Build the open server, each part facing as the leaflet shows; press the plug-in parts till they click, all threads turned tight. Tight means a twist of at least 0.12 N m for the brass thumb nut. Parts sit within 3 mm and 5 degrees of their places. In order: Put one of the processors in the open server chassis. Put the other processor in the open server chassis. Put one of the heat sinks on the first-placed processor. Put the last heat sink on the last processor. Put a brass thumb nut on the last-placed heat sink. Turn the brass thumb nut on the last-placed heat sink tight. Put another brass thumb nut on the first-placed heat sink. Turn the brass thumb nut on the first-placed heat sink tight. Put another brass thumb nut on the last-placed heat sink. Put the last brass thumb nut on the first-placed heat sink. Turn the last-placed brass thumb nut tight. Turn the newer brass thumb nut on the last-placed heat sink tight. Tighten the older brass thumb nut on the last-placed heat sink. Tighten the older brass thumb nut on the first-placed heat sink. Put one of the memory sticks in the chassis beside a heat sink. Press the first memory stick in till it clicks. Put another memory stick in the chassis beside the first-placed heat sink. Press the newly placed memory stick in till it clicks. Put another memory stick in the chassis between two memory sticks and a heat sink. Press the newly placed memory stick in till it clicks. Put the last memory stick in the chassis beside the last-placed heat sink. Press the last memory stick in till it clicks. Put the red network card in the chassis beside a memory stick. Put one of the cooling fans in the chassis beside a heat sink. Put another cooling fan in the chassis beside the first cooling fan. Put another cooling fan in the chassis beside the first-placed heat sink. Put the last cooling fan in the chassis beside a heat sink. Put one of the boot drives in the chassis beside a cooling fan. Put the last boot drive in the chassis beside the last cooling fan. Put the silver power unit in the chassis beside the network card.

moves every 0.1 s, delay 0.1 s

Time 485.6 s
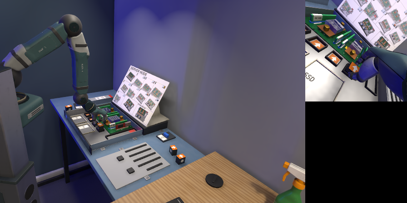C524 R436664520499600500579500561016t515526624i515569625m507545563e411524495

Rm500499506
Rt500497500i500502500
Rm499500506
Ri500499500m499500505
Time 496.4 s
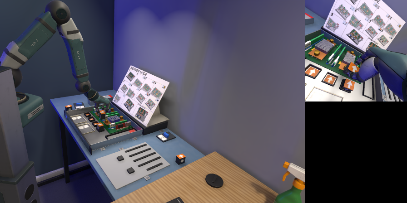C524 R433649530493599513586500551012t515528624i516564626m507545563e400513493

R483531510500496501500
R494521505
R498508502
hold
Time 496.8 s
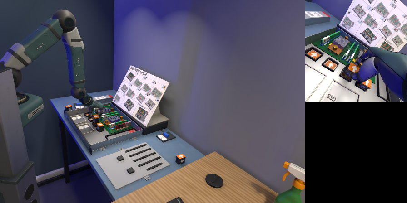C524 R427659534491599513583500556012t515528624i516564626m507545563e403520500

hold
hold
Rt504524492
hold
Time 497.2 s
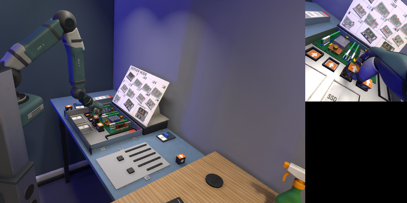C524 R427659534491599513583500556012t515528624i516564626m507545563e403520500

hold
hold
R501488499
R503476497
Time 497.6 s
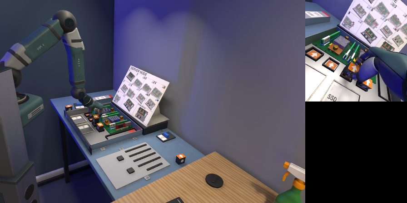C524 R427658534491599513583500556012t517528624i516564626m507545563e402519499

R508469491500503500500
R516469485500506500500
R524479477500509500500
R528492473500510500500
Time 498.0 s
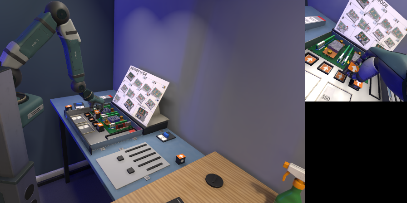C524 R433646528492599514587500549012t517528624i516564626m507545563e398509489

R523505477500508500500
R516513484500506500500
R508510491
R503504496
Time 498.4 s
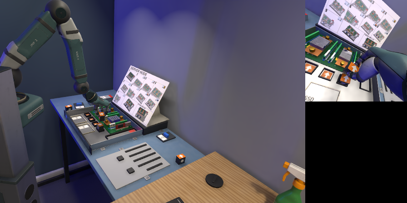C524 R440649521493599515591500541012t517528624i516564626m507545563e404512487

hold
hold
hold
hold
B500500504
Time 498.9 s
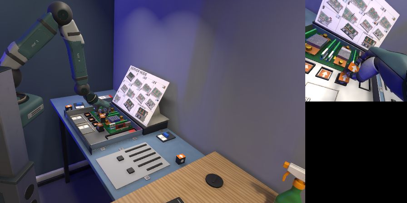C524 R440649520494599515591500541012t517528624i516564626m507545563e404512487

B502500516
B505500532
R499500501 B507500546
B509500556
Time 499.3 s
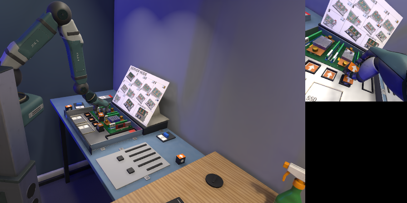C524 R434649527493599514588500547012t517528624i516564626m507545563e399512493

R499500500 B510501563
B510501566
B510501564
R500499500 B509501558
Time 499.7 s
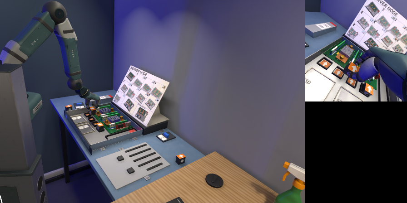C524 R415649546490599512577500563012t517528624i516564626m507545563e387512505

B507500548
B504500535
B502500522
R501500500
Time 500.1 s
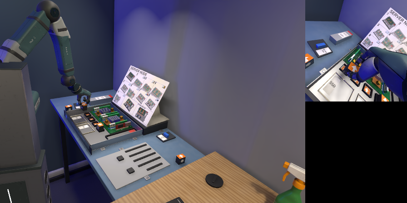C524 R401649555489599511569500573012t517528624i516564626m507545563e380512510

R501500500
hold
hold
hold
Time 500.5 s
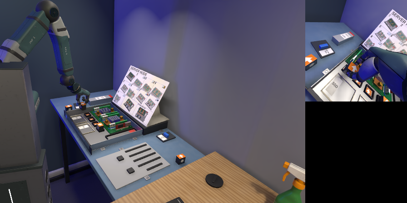C524 R400649555488599511568500573012t517528624i516564626m507545563e380512510

hold
hold
hold
R511504492500502499500
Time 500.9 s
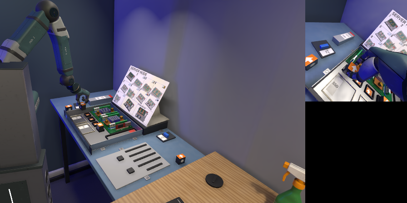C524 R400649556488599511568500573012t517528624i516564626m507545563e380512510

R522508484499505499500
R531511477498507498500
R537512473498508498500
R539513470498509497500
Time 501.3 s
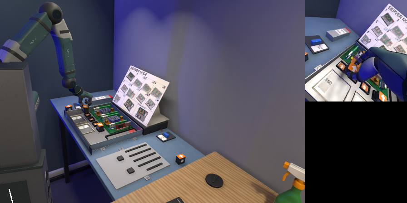C524 R410653548491599510574500568012t517528624i516564626m507545563e388515508

R538514469498509497500
R533512471498508498500
R526509476498506498500
R516505485
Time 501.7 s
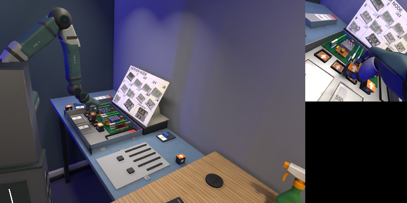C524 R425659535496600508582499558012t517528624i516564626m507545563e398519504

hold
hold
R500500499500500500500
hold
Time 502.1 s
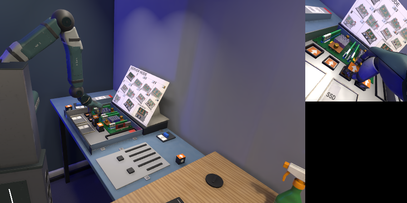C524 R427659533496600507582499557012t517528624i516564626m507545563e400520504

Rt502524492
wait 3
R500500501499499500500
R500501501498497499500
hold
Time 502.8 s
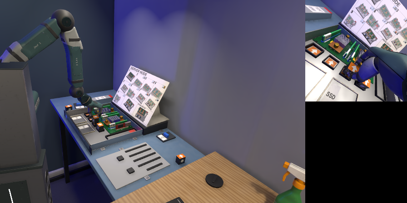C524 R427659533497600506581499559012t516528624i516564626m507545563e400520504

R500502500
R500504500
R500506500
R500507501
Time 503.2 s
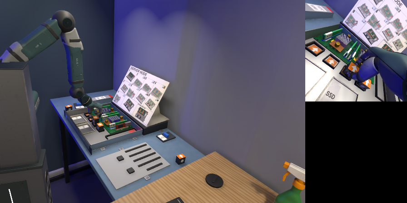C524 R427661533497600505581499559012t516528624i516564626m507545563e401521505

R499506501
R499504501
hold
hold
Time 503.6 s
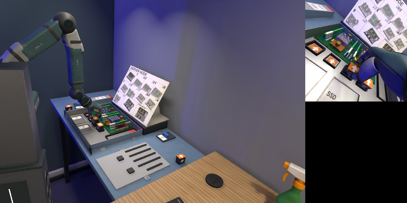C524 R427662534497600506581499559012t516528624i516564626m507545563e401522505

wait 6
R500507500
R499511499
R499513499
R499515499
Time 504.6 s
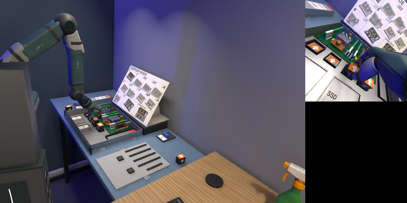C524 R427664533498600506581498559012t516527624i516564625m507545563e402524506

R499514499
hold
hold
hold
R499504499
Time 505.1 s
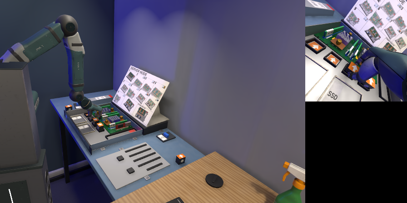C524 R427665534498600506581498559012t516527624i517564625m507545563e403525507

R499500500
R499500500
hold
hold
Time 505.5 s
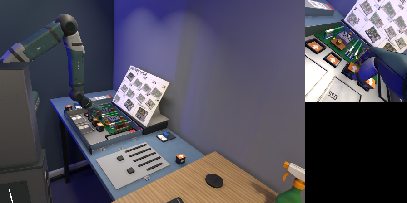C524 R427664534497600506581499559012t516527624i516564625m507545563e402525506

Rt500513497i501488497
R500500500t500499500i500499500
Rt500498500i500502500
Rt500496500i500504500
Rt500495500i500506500m500499503
Ri500506500m500500506
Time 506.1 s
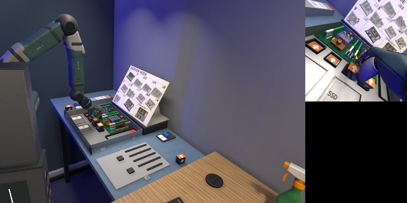C524 R427664534497600505581499559019t516523624i516569626m507544564e402525506

Rt499498500i499503500m500499507
Rm500500506
Rm500500505
R500499500
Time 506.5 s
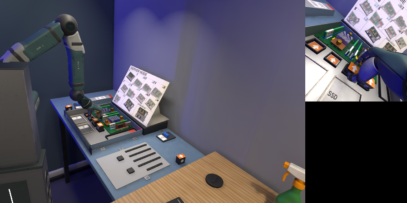C524 R427664534497600506581499559022t515521624i515572626m507544572e402525506

R500494500
R499486500
R500480500
R500478500
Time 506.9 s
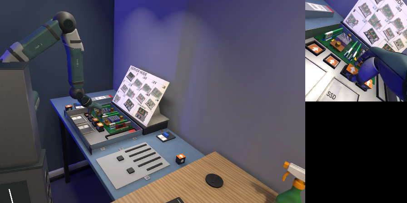C524 R427659534497600506581499559022t515521624i515572626m507544574e399520504

R500483500
R500492500
hold
hold
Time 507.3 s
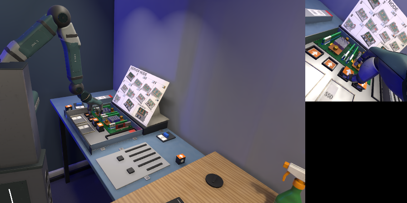C524 R427655534497600506581499559022t515521624i515572626m507544574e397516501

hold
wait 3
B500500496
B500500484
B500500467
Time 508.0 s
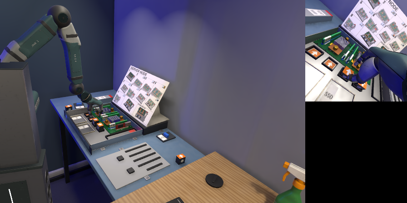C524 R427655533497600506581499559022t515521624i515572626m507544574e398516501

B500500451
R501500499 B500500440
B500500433
B500500431
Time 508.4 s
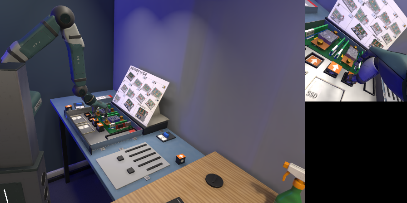C524 R440655521498600506589499546022t515521624i515572626m507544574e406516493

B500500434
B500500443
B500500454
B500500469
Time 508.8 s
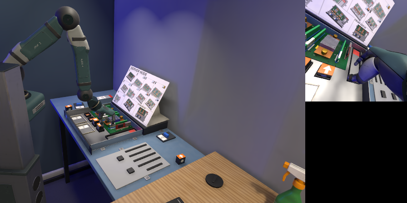C524 R453655502499600506596499527022t515521624i515572626m507544574e413516483

R499500500 B501500486
R499500501 B506500492
B515500485
B527499470
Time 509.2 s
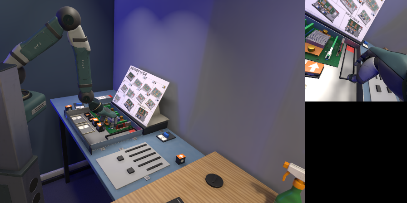C524 R454655500499600506597499524022t515521624i515572626m507544574e415516483

R501500501 B539499457
B549498447
B557497438
R501501500 B562496431
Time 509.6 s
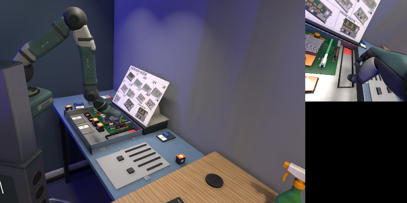C524 R463655504500600506599499511022t515521624i515572626m507544574e422516493

R501501500 B565496429
B566495429
B565496430
B561496435
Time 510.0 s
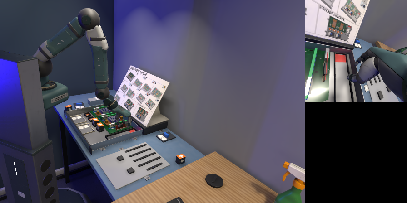C524 R477655508502600506599499489022t515521624i515572626m507544574e435516506

B555496441
B548497449
B538498461
B527499473
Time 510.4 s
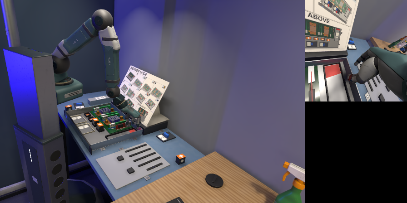C524 R489655509502600506596499472022t515521624i515572626m507544574e446516513

R499499499 B515499484
R499499500
hold
hold
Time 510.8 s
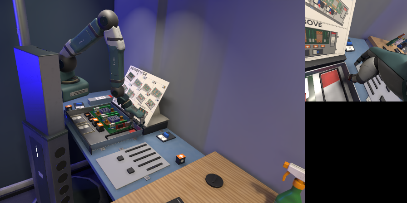C524 R492655509503600506595499469022t515521624i515572626m507544574e448516515

hold
hold
R508493493501503499500t500498500i500502500 B500500500
R517486485503507498500
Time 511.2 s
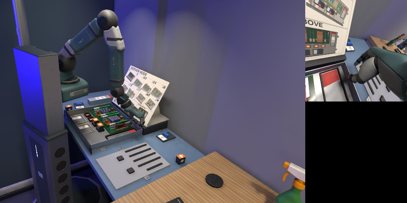C524 R492655509503600506595499468022t515521624i515572626m507544574e448515514

R528489475505512497500t500499500
R536497469507515496500
R541500465507516495500
R541500463507516494500
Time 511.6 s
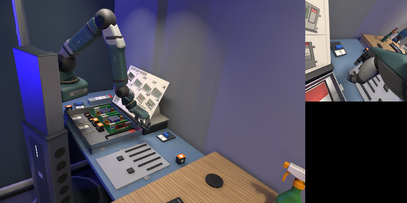C524 R505651498510599513587498451025t515519624i515574626m507544574e448517509

R540500463507515494500
R540500463507515494500
R541500463507514494500
R540501463507513493500
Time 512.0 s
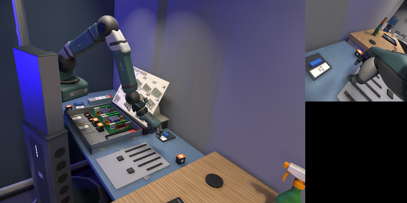C524 R525651480523595520572497431025t515519624i515574626m507544574e452525502

R540501464507513493500
R540501464507513493500
R539504464507512493500
R537509466506511493500
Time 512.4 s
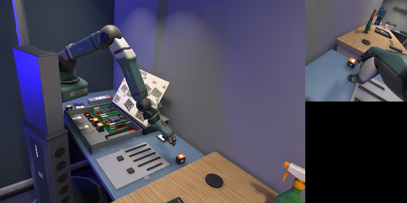C524 R543652465536590524557499418025t515519624i515574626m507544574e457536496

R526519476504508495500
R514526486502505497500
R505519493
hold
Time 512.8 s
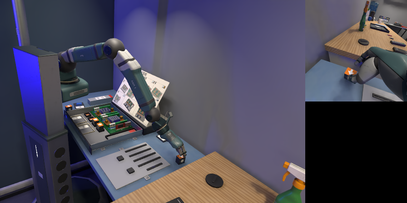C524 R551659458542587525550501414025t515519624i515574626m507544574e461548493

hold
R499500500500500500500
hold
hold
hold
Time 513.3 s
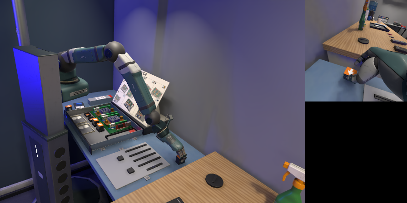C524 R551660457543587525550500414025t515519624i515574626m507544574e461548493

hold
R500503504501501499500
R500505506501501498500
R500505505
R500503502
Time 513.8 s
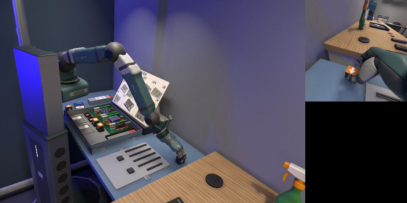C524 R551661459544586525550500413025t515519624i515574626m507544574e462549493

R500506500
R500510500
R500508500
hold
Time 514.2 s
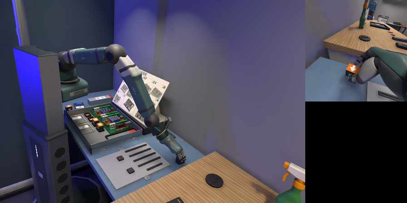C524 R551665459544586525550500413025t515519624i515574626m507544574e462552493

hold
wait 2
Rt500506500i500494500
hold
Rt500505500i500494500
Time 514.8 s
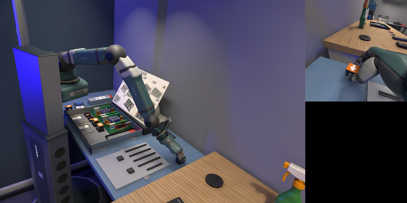C524 R551665459544586525550500413018t515524624i515570626m507544574e462552493

Rt500505500i500494500
Rt500504500i500494500
Rt500500499i500498500
Rt500508498i501490497m500500499
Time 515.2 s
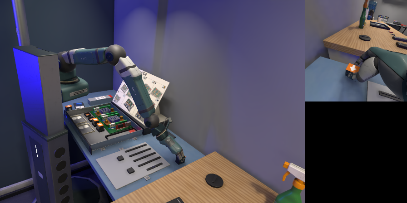C524 R551665459544586525550500413014t515526625i515566626m507544574e462552493

Rt502518495i503482494m500500497
Rt503524492i504477491
R500497500m500500497
R499495501t502524492m500500497
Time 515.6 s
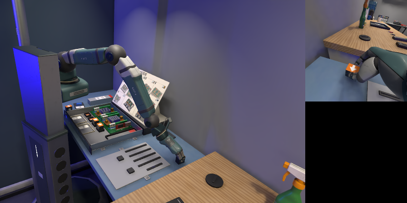C524 R551664459544586525550500413012t515527624i516564625m507544570e462551493

R497493504498496504500m500500497
R494493507495490510500m500500497
R491492511492485515500
R488490514491481517500m500500497
